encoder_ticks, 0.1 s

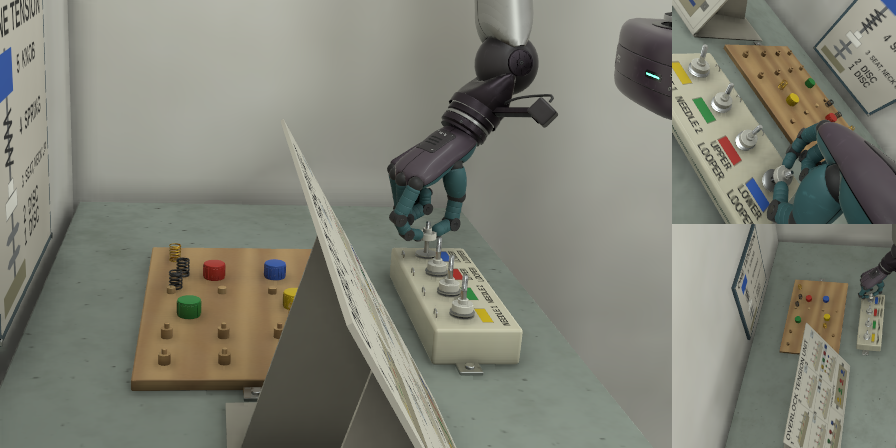R joints 38 61 4 130 -52 -40 -18, 350 -61 47, 0 0 -100, 86 50 0, 7, tips 18 31 107, 19 62 108, 6 45 63, -10 42 56, -22 42 51. Torso joints 842. Base. Camera 511 1062 423, -4 -95 -30, -100 3 5
2480,2738,2094,3533,1462,1595,1839,7,18,31,107,19,62,108,6,45,63,-10,42,56,-22,42,51,842,0,0,2048

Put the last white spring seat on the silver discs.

2478,2755,2091,3524,1467,1588,1831,0,18,39,103,20,53,104,6,45,63,-11,43,56,-21,41,52,842,0,0,2048
